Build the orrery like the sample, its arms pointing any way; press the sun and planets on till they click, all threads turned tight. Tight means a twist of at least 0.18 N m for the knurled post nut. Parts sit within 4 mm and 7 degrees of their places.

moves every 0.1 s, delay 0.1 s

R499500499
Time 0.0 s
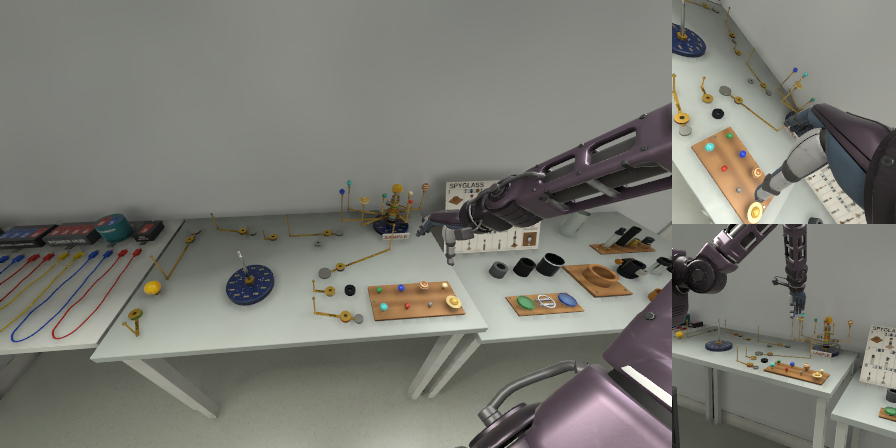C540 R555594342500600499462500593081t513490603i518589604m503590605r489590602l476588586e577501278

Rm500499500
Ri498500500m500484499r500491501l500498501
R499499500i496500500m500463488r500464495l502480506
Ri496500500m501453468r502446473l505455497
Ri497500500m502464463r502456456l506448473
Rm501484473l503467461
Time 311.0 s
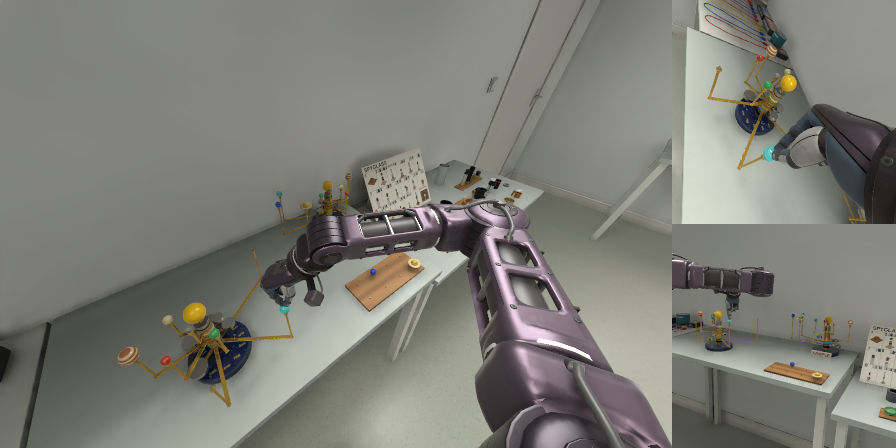C540 R471608316500600500401500516000t512533605i514541605m506536560r492534553l482533548e561562320

Rt500505499i500497499
hold
R499500499i500498499l501500500
Rt501505498i501498499
R499502499t501504498m500500501r500500501l500500501
R499505499t500502499i500501500m500500502r500500502
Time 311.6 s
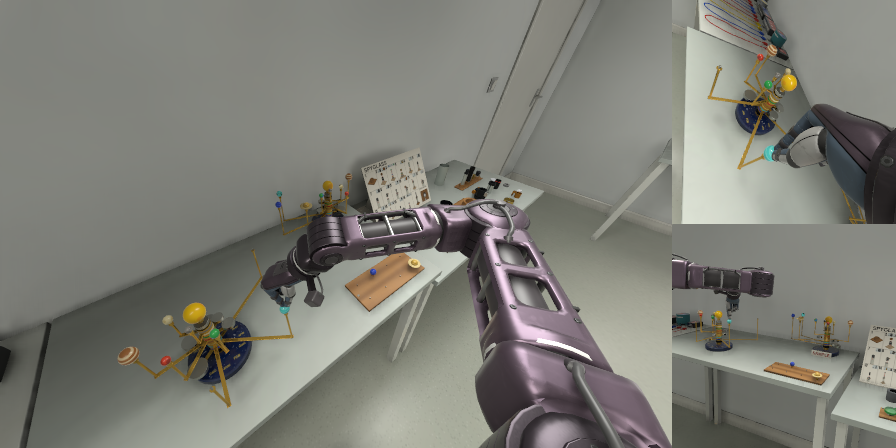C540 R471608316500600500401500516000t512532605i515541605m506536559r492534552l482533547e561563320

R499508499t500504499i500501500l500500502
R500511499t501506499i500499500
R500514499t501508498i500497499
R500513499t501507498i500499499
Rt501510498i500497499l500500499
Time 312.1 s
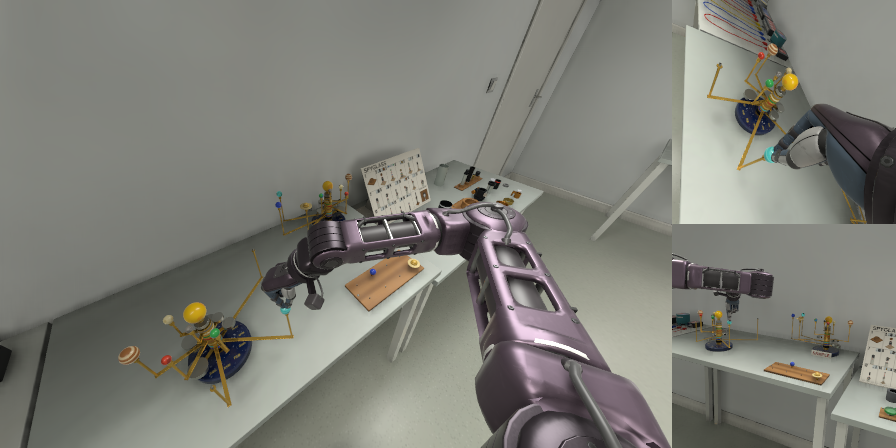C540 R471610317499600501401499516000t512531605i514540604m506536561r492534554l482533549e560564320

Rt502513497i502492497m500500498r500500498l500500498
Rt502513496m500500497
hold
Rm500500498r500500498l500500499
R499503499t501508497i499496498
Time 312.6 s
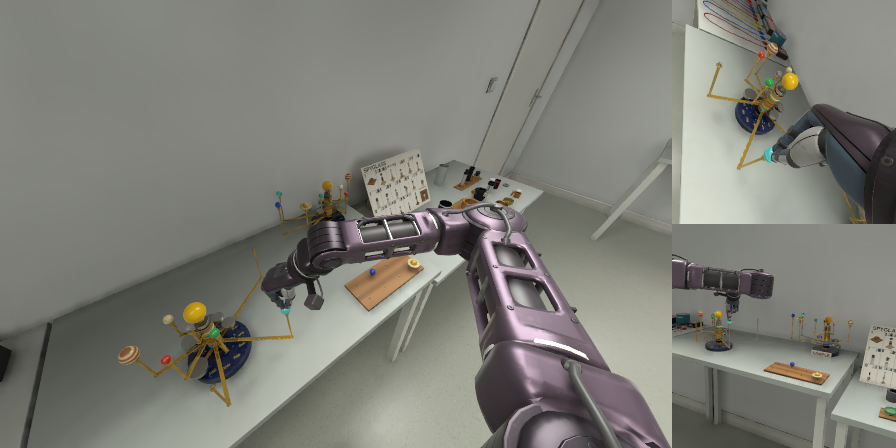C540 R471610317499600501401499516000t512531606i517539604m506536558r492534552l482533547e560564320

R500492499t501494500i498510502m500500502r500500501l500500501
R508489507500504499500t501480500i498525502m500500504r499500504l501499502
R519490518500509500500t501477500i498529502m500500505l500500503
R530498528500513500500i497523499r500500502
R536506534500515500500i498511498r500500501l500500501
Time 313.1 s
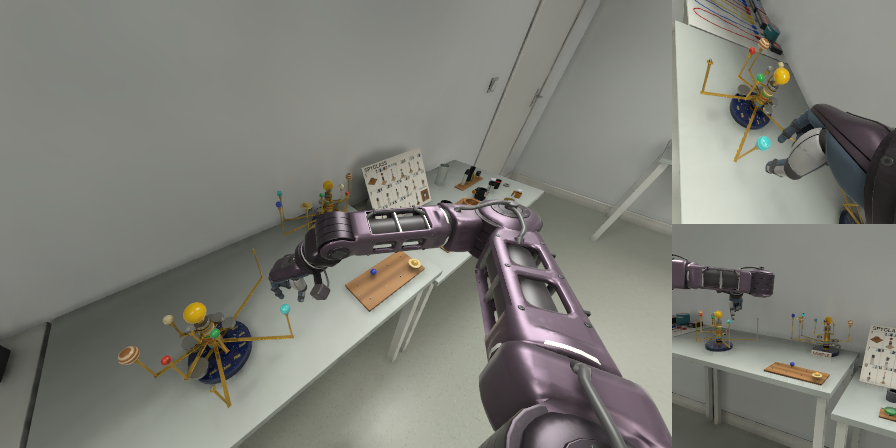C540 R478607322500600500403500525027t513511605i514566607m506536562r491534555l482533550e567562317

R539512537500517500500t500497499e533500482
R539514538500518500500
R538514538501518500500
R539514538501517500500
R540514538500517499500
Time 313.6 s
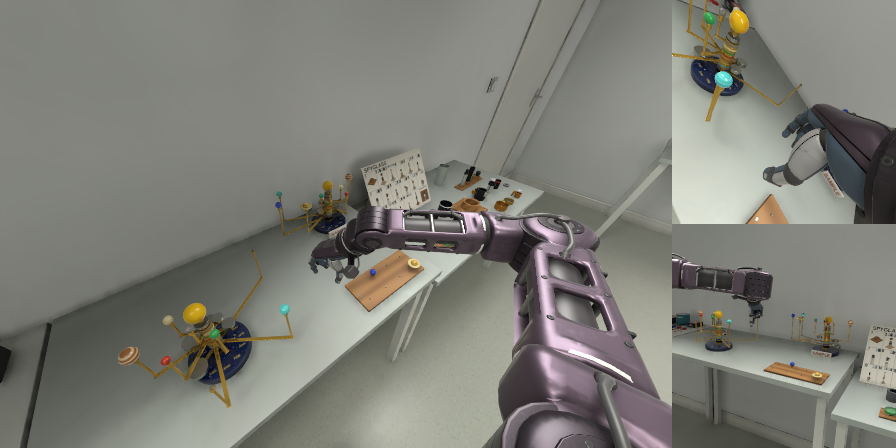C540 R497614341500600500415500552032t512509604i512570605m506536563r492534555l482533550e580564309

R539515538500518499500
R538515538500518500500
R538516537501518500500
R538518537501518500500
R537520536501518499500e502502498
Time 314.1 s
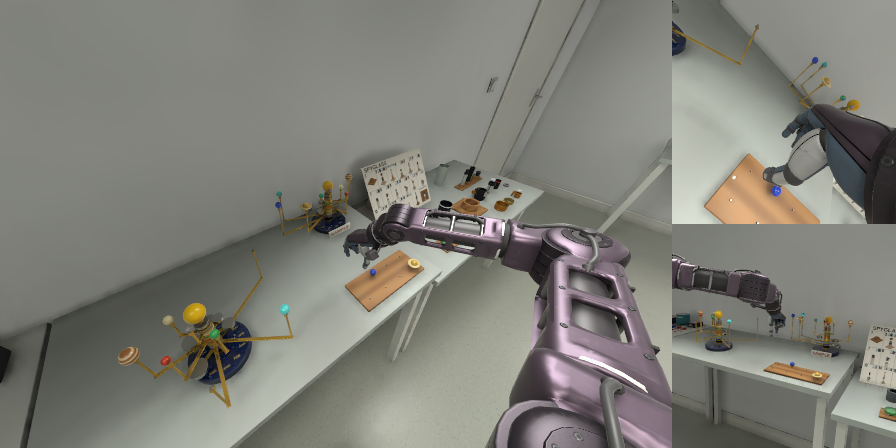C540 R516622360500600500434500575032t512509604i512570605m506536563r492534555l482533550e585566305

R535523535500519499500
R532527531501519500500
R522535521501518500500
R510542510501516500500
R502538502500511499500
